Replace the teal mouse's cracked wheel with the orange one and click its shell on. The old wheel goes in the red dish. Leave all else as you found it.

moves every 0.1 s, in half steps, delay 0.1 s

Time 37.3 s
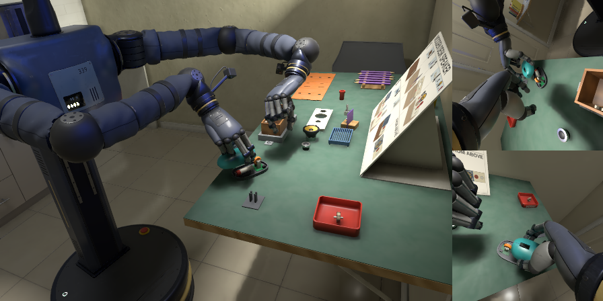C528 R500600438526596513548500412050t514514624i524577625m507579626r490543556l478542551e424557391 L529593456507591460587514547018t515476624i515430625m506456574r490460566l478461559e499549543

R504500502
R516500508
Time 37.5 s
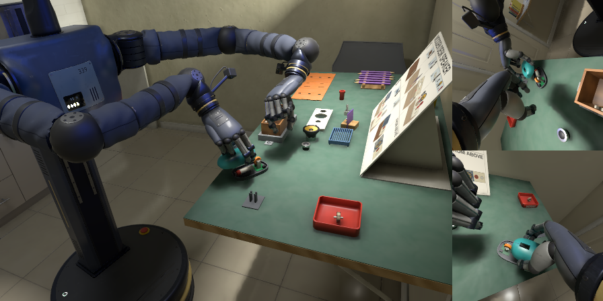C528 R500600438526596513548500412050t514514624i524577625m507579626r490543556l478542551e424557391 L529593457507591460587514547018t515476624i515430625m506456574r490460566l478461559e499549543

R529504517
R535522520498500499500
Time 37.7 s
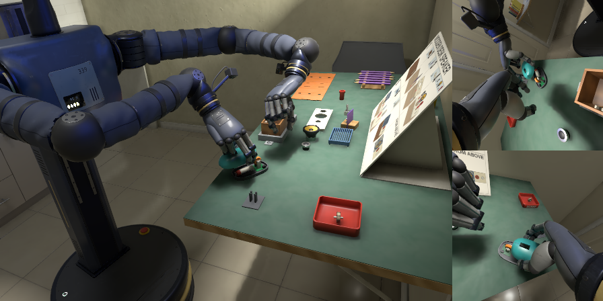C528 R502600439526596514548500412050t514514624i524577625m507579626r490543556l478542551e425557393 L529592456507591460587514547018t515476624i515430625m506456574r490460566l478461559e499549543

R533540519t504531493i498485497e515508537
R521542511e508512524
